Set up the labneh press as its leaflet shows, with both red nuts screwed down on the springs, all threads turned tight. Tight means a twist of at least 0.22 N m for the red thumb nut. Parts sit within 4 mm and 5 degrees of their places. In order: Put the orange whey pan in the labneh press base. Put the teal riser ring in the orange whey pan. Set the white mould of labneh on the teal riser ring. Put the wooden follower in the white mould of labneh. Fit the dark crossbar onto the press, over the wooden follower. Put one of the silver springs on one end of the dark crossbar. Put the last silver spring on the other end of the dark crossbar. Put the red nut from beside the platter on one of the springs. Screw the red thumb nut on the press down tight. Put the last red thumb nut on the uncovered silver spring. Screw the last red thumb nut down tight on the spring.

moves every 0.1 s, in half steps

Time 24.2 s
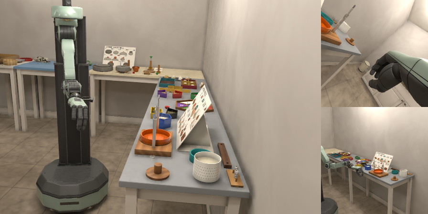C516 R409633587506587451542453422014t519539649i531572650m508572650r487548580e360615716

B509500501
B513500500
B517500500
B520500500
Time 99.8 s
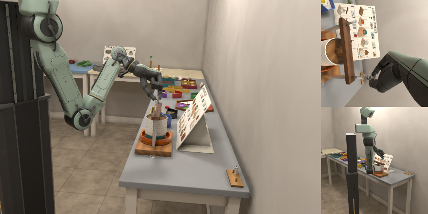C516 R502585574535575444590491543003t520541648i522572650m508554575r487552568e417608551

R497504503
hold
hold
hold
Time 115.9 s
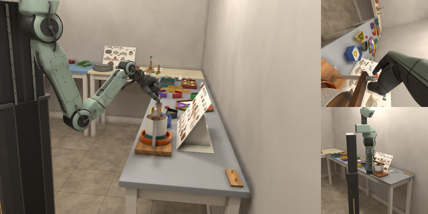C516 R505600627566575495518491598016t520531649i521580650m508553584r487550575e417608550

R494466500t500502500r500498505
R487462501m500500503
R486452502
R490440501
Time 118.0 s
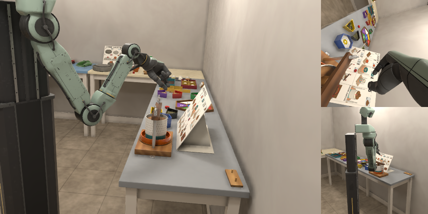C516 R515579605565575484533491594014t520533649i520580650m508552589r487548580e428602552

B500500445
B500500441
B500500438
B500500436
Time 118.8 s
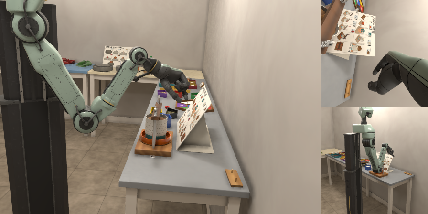C516 R531579547554575461566491574014t520533649i520580650m508552589r487548580e430602531

R500500500 B500500437
B500500439
R499500501 B500500442
B500500446
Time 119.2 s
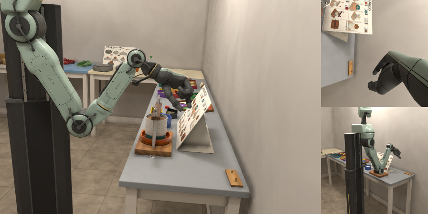C516 R530579517545575451579491560014t520533649i520580650m508552589r487548580e428602521

B500500451
B500500456
B500500462
R500500503 B500500468
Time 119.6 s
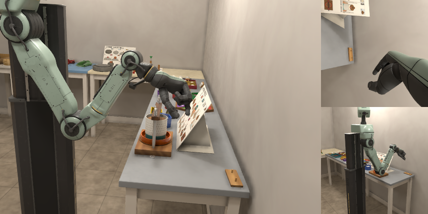C516 R525579496538575445587491549014t520533649i520580650m508552589r487548580e425602514

B500500475
B500500482
B500500488
R501500501
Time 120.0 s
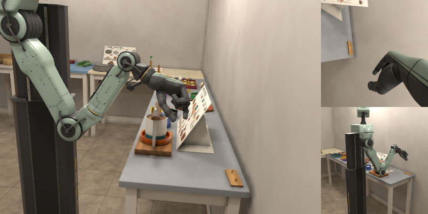C516 R523579488535575443590491543014t520533649i520580650m508552589r487548580e423602511

B498500500
B494500501
B489500501
B484500500
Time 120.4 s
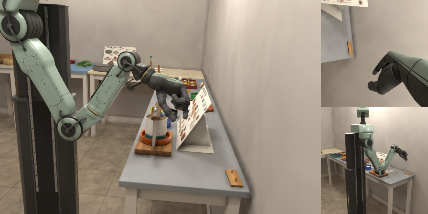C516 R523579490535575443590491543014t520533649i520580650m508552589r487548580e423602514

B479500500
B475500500
B471500501
B468500501
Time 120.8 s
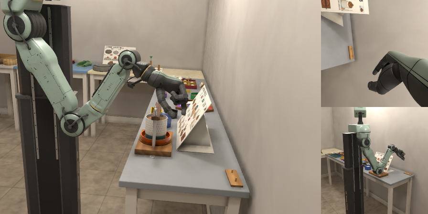C516 R522579501535575443590491543014t520533649i520580650m508552589r487548580e423602524

B464500500
B460500500
B456500501
B453500501
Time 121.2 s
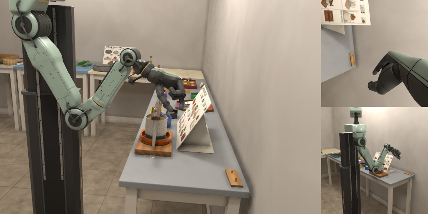C516 R521579519535575443590491543014t520533649i520580650m508552589r487548580e422602542

B450500501
B447500501
B444500500
B442500500
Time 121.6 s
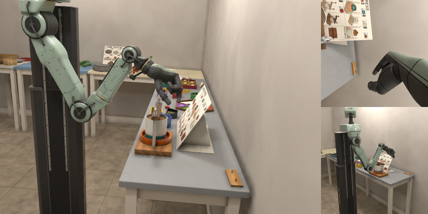C516 R520579543535575443590491543014t520533649i520580650m508552589r487548580e420602566

B440500501
B439500501
B437500501
B436500501
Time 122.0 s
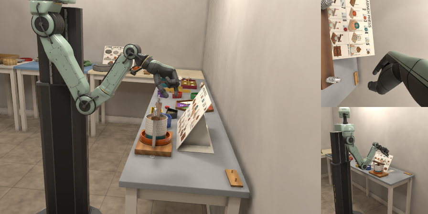C516 R518579571535575443590491544014t520533649i520580650m508552589r487548580e419602593

B435500501
B435500501
B435500501
B435500501
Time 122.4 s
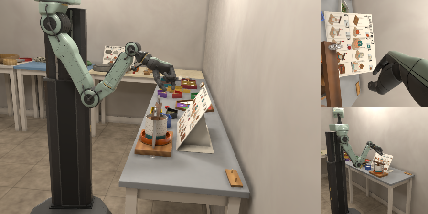C516 R517579600535575443589491544014t520533649i520580650m508552589r487548580e417602623

B436500501
B437500500
B437500500
B439500501
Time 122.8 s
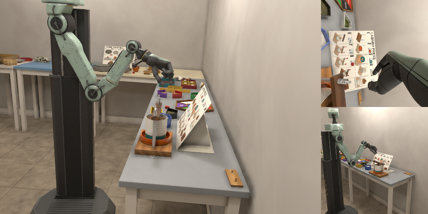C516 R515579629535575443589491544014t520533649i520580650m508552589r487548580e415602651

B441500501
B443500501
B445500501
B448500501
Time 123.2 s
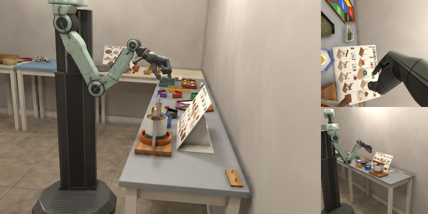C516 R513579655535574443589491544014t520533649i520580650m508552589r487548580e414602677

B450500500
B454500500
B457500501
B461500501
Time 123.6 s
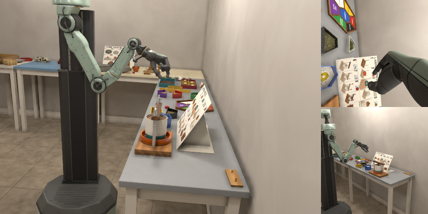C516 R512579677535574443589491544014t520533649i520580650m508552589r487548580e412602698

B464500500
B468500500
B473500500
B477500500
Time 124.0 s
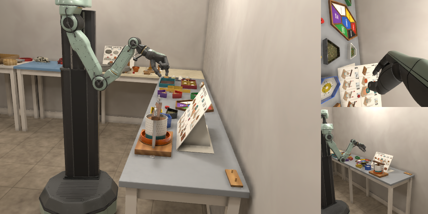C516 R511579691535574443589491544014t520533649i520580650m508552589r487548580e411602713

B481500500
B486500500
B490500500
B495500500
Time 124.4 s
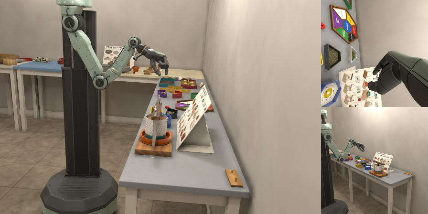C516 R510579698535574443589491544014t520533649i520580650m508552589r487548580e411602720

B499500501
B500500504
B500500509
B500500515
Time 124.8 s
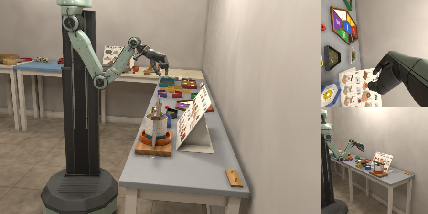C516 R511579700536575444589491546014t520533649i520580650m508552589r487548580e411602720

B500500520
R500500503 B500500525
B500500530
B500500534
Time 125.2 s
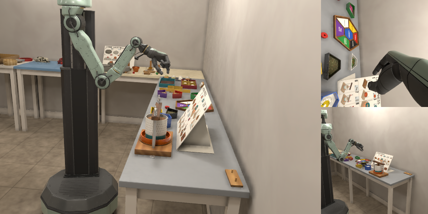C516 R514579711540575447585491552014t520533649i520580650m508552589r487548580e413602724

B500500538
B500500542
B500500547
B500500550
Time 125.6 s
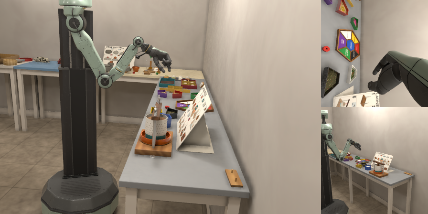C516 R517579731547575453577491563014t520533649i520580650m508552589r487548580e415602731

R500498503 B500500553
B500500556
B500500560
B500500562
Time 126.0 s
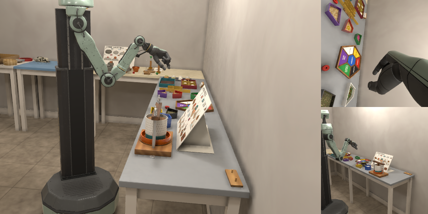C516 R517579759554575462565491575014t520533649i520580650m508552589r487548580e417602740

B500500564
B500500565
B500500567
B500500568
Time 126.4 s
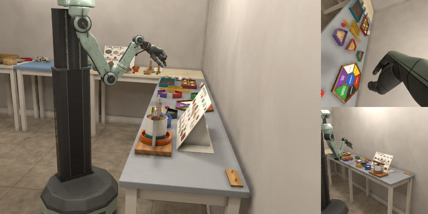C516 R511579790561575473549491587014t520533649i520580650m508552589r487548580e417602751

B500500569
B500500569
B500500569
B500500568
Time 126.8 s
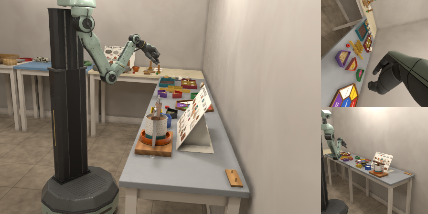C516 R498579820565575487529491595014t520533649i520580650m508552589r487548580e415602763

B500500567
B500500565
B500500564
B500500562
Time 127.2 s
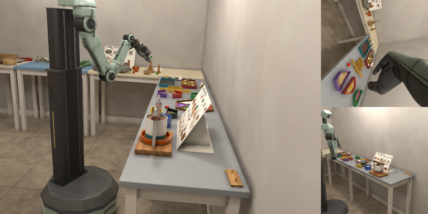C516 R480579846567575501509491599014t520533649i520580650m508552589r487548580e410602773

B500500559
B500500557
B500500554
B500500551
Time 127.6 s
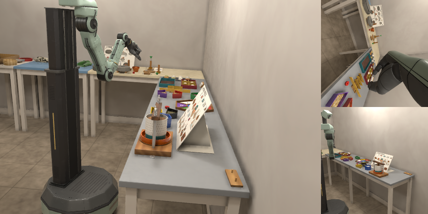C516 R460579866565575513491491599014t520533649i520580650m508552589r487548580e404602781

R501500499 B500500547
B500500543
B500500538
B500500534
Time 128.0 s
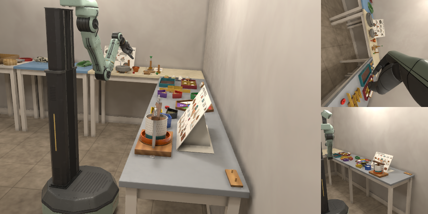C516 R443579878563575521477491597014t520533649i520580650m508552589r487548580e399602786

B500500530
B500500525
R501500499 B500500520
B500500515
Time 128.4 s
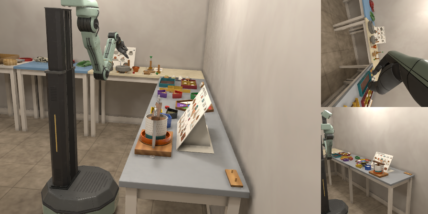C516 R432579884561575526470491595014t520533649i520580650m508552589r487548580e396602788

R501500499 B500500510
B500500505
hold
hold
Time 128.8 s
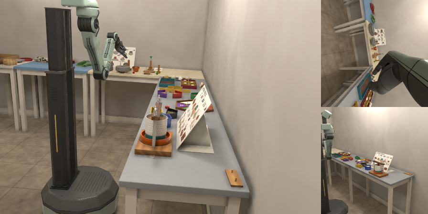C516 R430579885561575528468491594014t520533649i520580650m508552589r487548580e395602789

hold
Rt500498500i500503501m500500502
Rt499488502i500515503m499499514
Rt499472502i503529502m498515540
Rt500463500i507533500m498549555
Rt501470498i506527497m500572543
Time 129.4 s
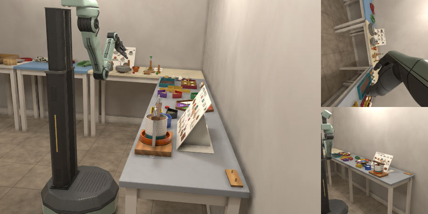C516 R430579885561575528468491594061t519507651i523608653m506567631r487548580e395602789

Rt501480496i507517496m502558519
hold
Rm501509499
hold
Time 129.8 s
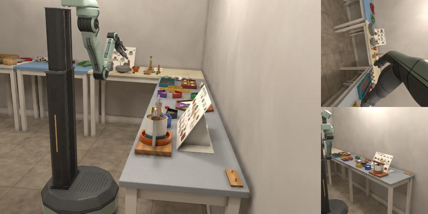C516 R430579885561575528468491594115t520488648i530620651m508624650r487548580e395602789

Rt500499500
R506504492501502501500t500507501i501501499m500496500
R518512475501510504500t500511501i501497499m500493500
R532520456504518507500t500514501i501495499m500490500
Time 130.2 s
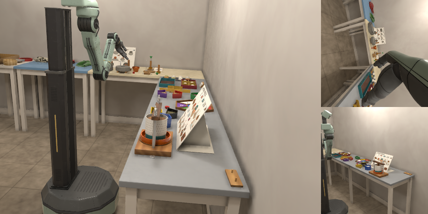C516 R432580882560575526471490595107t520494649i530618651m508622650r487548580e395603787

R545526438507524510500t500512500i500494498m500489500
R553532425507528513500t500511500i500493499m500489500
R556534422507530513500t500511500i500491500m500489500
R556536425505532511500t500511500i500490500m500489500
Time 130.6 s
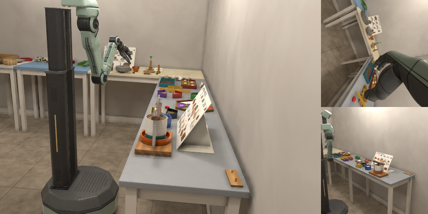C516 R443587866557580518492483598081t520508649i530608650m508608650r487548580e395608773

R556536425505532511500t500511500i500489500m500489500
R556534425505530511500t500510500i500489500m500489500
R556532425505530511500t500508500i500489500m500489500
R556532422507532513500t500501500i500495500m500495500
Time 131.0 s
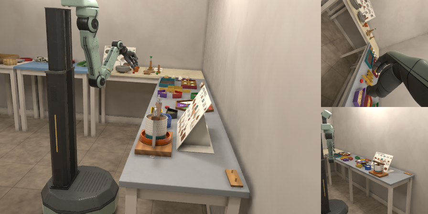C516 R455595849553584509517479596055t520521649i531594650m508594650r487548580e393612761

R556534422507532513500t500501500i500495500m500495500
R556534425505532511500t500498500i500499500m501500500
R556534425505532511500t500504500i500498500m500498500r500500499
R556534422505532511500t500501500i500498500r499500500
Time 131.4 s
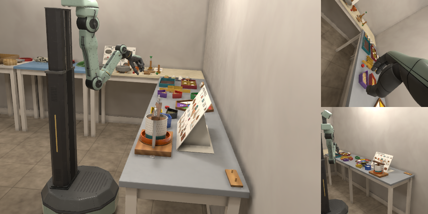C516 R467603832545589502542477588051t520521649i530591650m508591650r487548580e390613752

R556534422505532511500i500499500m500499500r499500500
R556534422505532511500t500505499i500497499m500497499r500500499
R559534422505532511500t499500500i501500500m500501500r501500500
R557534421505532511500t500504500i500498500m500499500
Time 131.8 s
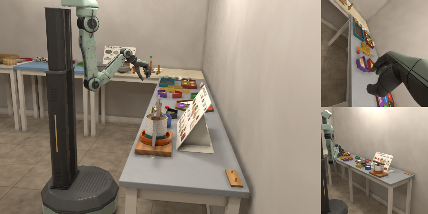C516 R480611814535593497564478573044t520525648i531588649m508589649r486548579e388613748

R556534422505532511500t500499501i500501501m500500501r500500501
R556534422505530511500t500499500
R557532421505530511500
R557532421505532511500
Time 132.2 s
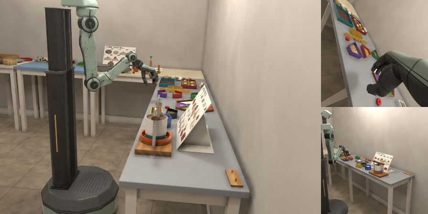C516 R492619796525597495582482555046t519524649i531589650m508589650r486548580e389613747

R556534422504530513500
R556534422504530513500
R556532419505530511500
R556532419505530511500
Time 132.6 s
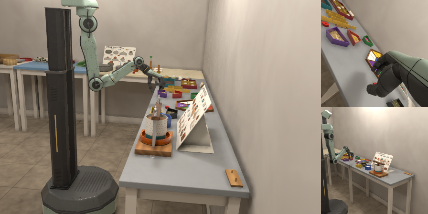C516 R503626778514599496594489533047t519523649i531589650m508589650r486548580e395613747

R556534419505530511500
R556538422504528510500
R557546429504528510500
R552550442504524510500
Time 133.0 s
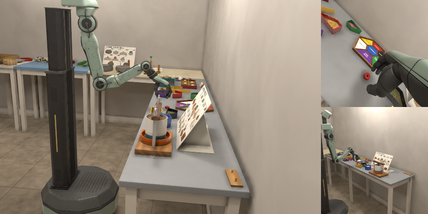C516 R515635761503600499599497511047t519523649i531589650m508589650r486548580e404611746

R540550467503516506500
R527542488500510503500
R514524500
R506508503
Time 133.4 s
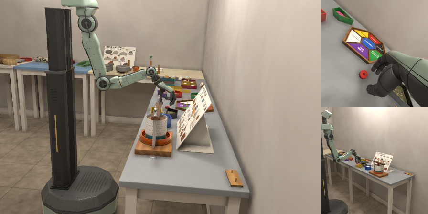C516 R522644756499600500600501502047t519523649i531589650m508589650r486548580e409610746

hold
hold
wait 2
R499500501
hold
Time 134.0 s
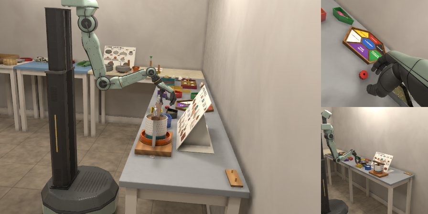C516 R522644756500600500600500503047t519523649i531589650m508589650r486548580e409610746

R499500501
hold
hold
R504506516
R506514530
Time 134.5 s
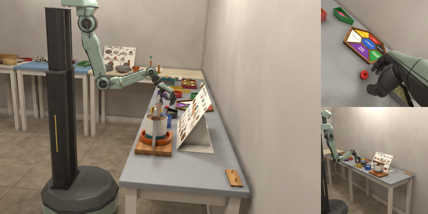C516 R522645758500600500600500503047t519523649i531589650m508589650r486548580e409610746

R508526528
R508534523
R507530516
R505522511501502499500
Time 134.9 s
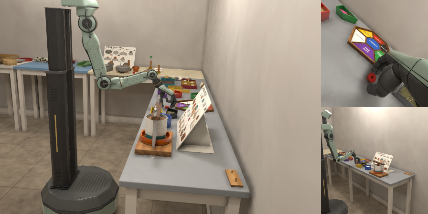C516 R524651763500600500600500502047t519523649i531589650m508589650r486548580e410610747

R503512506
R501504501
hold
hold
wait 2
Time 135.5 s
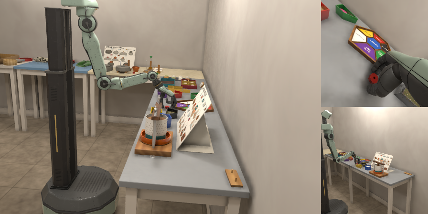C516 R524653764500600500600500502047t519523649i531589650m508589650r486548580e410610748

Rt500503500i500495500m500496500
Rt500505500i500494500m500495500
Ri500493500m500495500
Rt500504500i500493500m500495500
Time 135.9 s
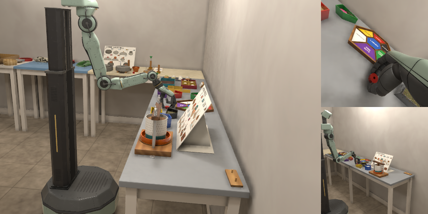C516 R524653764500600500600500502036t519528649i531582650m508583650r486548580e410610748

Rt500504500i500493500m500495500
Rt500504500i500493500m500495500
Rt500504500i500493500m500495500
Rt500499500i500498499m500495500
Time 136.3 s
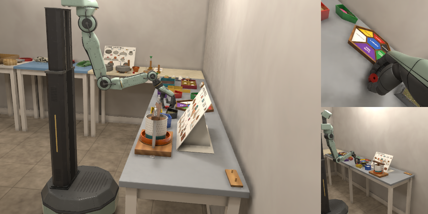C516 R524653764500600500600500502028t519530649i531576651m508578650r486548580e410610748

Rm500494500
Rt501507499i499495499m500499499r500500499
Rt501513497i499493498m500498498r500500497
Ri499493499r500500496
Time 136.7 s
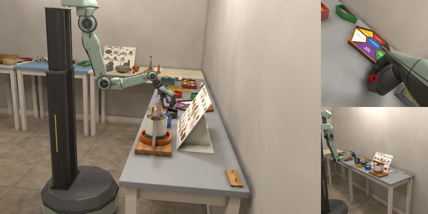C516 R524653764500600500600500502026t520530649i531575650m508577650r486548578e410610748

Rm500497499
Rt501510498m500496499r500500497
Rr500500497
Rr500500497
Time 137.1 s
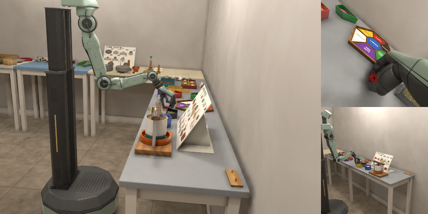C516 R524653764500600500600500502026t520531648i531575651m508577650r486548574e410610748

Rr500501497
R499488496r500501497
R496464487
R495442472r500501497
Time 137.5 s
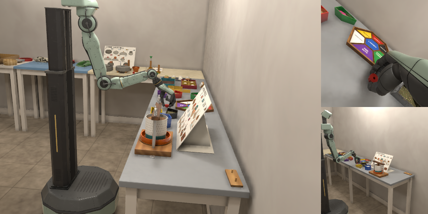C516 R524648762500600500600500502026t519531648i531575651m508577650r486549571e410610747

R491432450
R488432432t501512497i499492497r500501498
R488434423500498500500t501514497i499491497m500495498r500501498
R487440419
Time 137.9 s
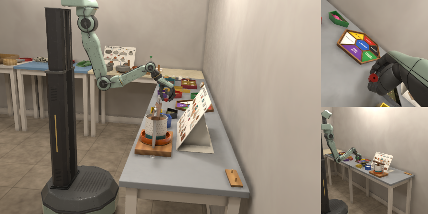C516 R521633747501600500600499502025t519531648i531574650m508576650r486551568e411610744

R487444416500498503500r500501499
R485446415
R487448413499498501500
R488452412
